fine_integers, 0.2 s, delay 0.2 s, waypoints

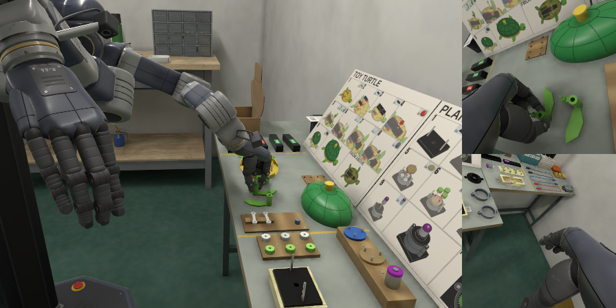R 494 -316 245, 0 0 -100, 89 -45 0, 96, tips 15 -12 123, 21 106 124, 4 106 125, -13 107 122, -28 104 102. L 577 164 25, 0 0 -100, -56 -83 0, 1, tips 15 -36 124, 16 -59 125, 6 -44 68, -10 -40 60, -21 -40 54. Camera 755 -599 436, -28 88 -38, 95 32 3
49375,-31632,24465,26768,16434,-37,9600,1496,-1202,12307,2111,10564,12424,395,10632,12533,-1254,10667,12163,-2814,10436,10223,57681,16383,2548,-30039,9167,49,105,1531,-3562,12430,1619,-5943,12539,632,-4390,6793,-979,-4000,6004,-2118,-3970,5436

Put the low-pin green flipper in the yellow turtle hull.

49403,-31574,24469,26756,16588,-29,9600,1492,-1200,12307,2112,10562,12425,393,10631,12533,-1256,10666,12164,-2815,10434,10224,57730,17247,6468,-30041,9169,49,48,1637,-4284,12240,1712,-5251,12338,632,-4390,6493,-986,-4014,5827,-2088,-3994,5335
